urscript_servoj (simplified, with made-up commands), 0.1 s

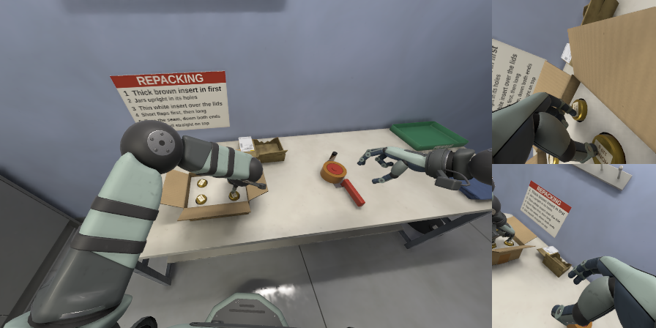R joints 126 89 85 109 63 -23 -70, 454 -335 300, 11 40 -91, 91 32 25, 46, tips 13 10 104, 20 69 105, 5 69 105, -8 34 55. L joints 119 -5 46 93 64 7 8, 541 72 100, -3 25 -97, -99 -16 -1, 35, tips 12 -7 105, 12 -72 106, 5 -36 62, -8 -34 55. Torso joints 713. Base. Head 2 46. Camera 135 0 647, 69 3 -72, 4 -100 0
right: servoj([2.1964, 1.5474, 1.4753, 1.9106, 1.0922, -0.3945, -1.2194])
right: rq_move(108)
right: set_thumb([0.013, 0.010, 0.104])
right: set_index([0.020, 0.069, 0.105])
right: set_middle([0.005, 0.069, 0.105])
right: set_ring([-0.008, 0.034, 0.055])
left: servoj([2.0729, -0.0899, 0.8021, 1.6204, 1.1167, 0.1238, 0.1471])
left: rq_move(145)
left: set_thumb([0.012, -0.007, 0.105])
left: set_index([0.012, -0.072, 0.106])
left: set_middle([0.005, -0.036, 0.062])
left: set_ring([-0.008, -0.034, 0.055])
set_torso([0.713])
set_base([0.000, 0.000, 0.0000])
set_head([0.0388, 0.8020])

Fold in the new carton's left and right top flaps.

left: servoj([2.0833, -0.0870, 0.8070, 1.6262, 1.1202, 0.1172, 0.1466])
left: rq_move(146)
set_base([0.000, 0.000, -0.0004])
set_head([0.0404, 0.8031])
